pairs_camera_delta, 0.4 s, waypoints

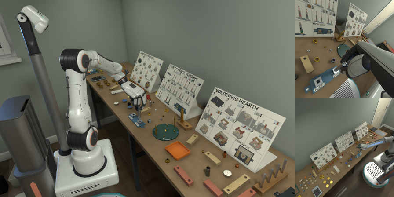R -61 58 1364, 7 87 48, 89 16 -42, 7, tips 21 51 176, 34 84 178, 9 75 177, -14 61 80, -31 59 72. Base. Camera 827, -7 -88 -48

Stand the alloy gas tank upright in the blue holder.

position x=-3 y=+5 z=-4 rotation rx=+0.7 ry=+0.0 rz=-3.2 grip=-7 thumb thumb_x=+2 thumb_y=+8 thumb_z=-2 index index_x=-1 index_y=-6 index_z=-2 middle middle_x=+0 middle_y=-1 middle_z=+1 ring ring_x=+0 ring_y=+0 ring_z=+0 little little_x=+1 little_y=+0 little_z=+0
